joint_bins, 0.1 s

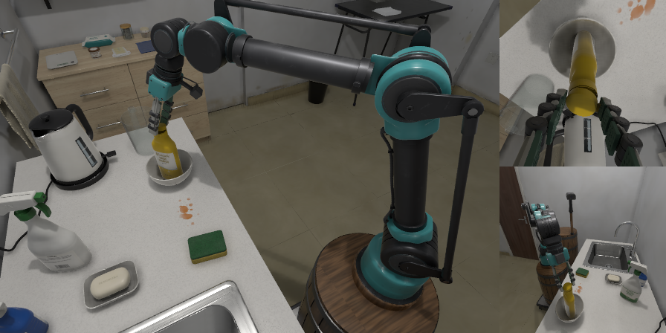R joints -39 19 88 7 70 -6, 754 441 226, 19 30 -94, -70 71 8, 43. Camera 46 501 697, 64 -31 -70, -45 -89 -1

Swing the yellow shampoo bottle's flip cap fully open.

133 129 129 143 131 123 68
